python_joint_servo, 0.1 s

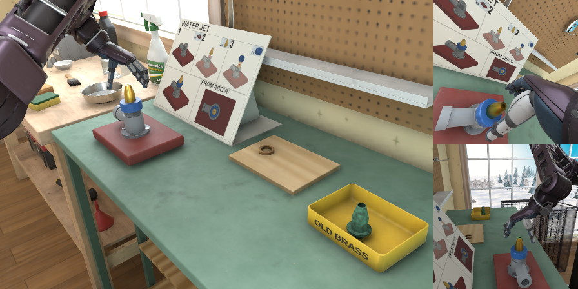R joints 120 -5 -130 81 100 -81 129, 538 11 173, 0 0 -100, 56 -83 0, 81, tips 12 -8 104, 18 86 105, 3 86 106, -11 86 102, -23 84 88. Torso joints 679. Base. Camera -213 -718 515, 75 47 -47, 50 -87 -7
arm.servo_j([2.096, -0.084, -2.277, 1.411, 1.753, -1.407, 2.259])
arm.gripper.move(0.081)
arm.move_thumb(0.012, -0.008, 0.104)
arm.move_index(0.018, 0.086, 0.105)
arm.move_middle(0.003, 0.086, 0.106)
arm.move_ring(-0.011, 0.086, 0.102)
arm.move_little(-0.023, 0.084, 0.088)
torso.move(0.679)
base.move(0.000, 0.000, 0.000)

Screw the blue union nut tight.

arm.servo_j([2.241, 0.006, -2.204, 1.565, 1.715, -1.348, 2.068])
arm.move_thumb(0.013, -0.008, 0.105)
arm.move_index(0.019, 0.085, 0.105)
arm.move_middle(0.003, 0.086, 0.105)
arm.move_little(-0.023, 0.086, 0.088)
torso.move(0.680)
